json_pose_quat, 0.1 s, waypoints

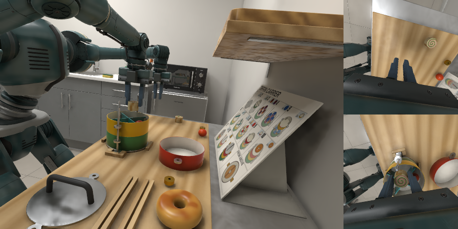R 408 51 975, 0 0 -100, 100 0 0, 37. L 434 302 963, 1 0 -100, 100 0 1, 14. Base. Camera 650 -600 1127, -14 96 -26, 98 18 11
{"right": {"position": [0.408, 0.051, 0.975], "rotation": [0.001, 0.707, 0.707, -0.001], "gripper": 0.037}, "left": {"position": [0.434, 0.302, 0.963], "rotation": [0.004, 0.706, 0.708, 0.001], "gripper": 0.014}, "base": [0.000, 0.000, 0.000]}

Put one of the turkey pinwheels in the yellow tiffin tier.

{"right": {"position": [0.408, 0.051, 0.973], "rotation": [0.000, 0.709, 0.705, 0.001], "gripper": 0.034}, "left": {"position": [0.434, 0.302, 0.964], "rotation": [0.003, 0.704, 0.710, -0.001]}}
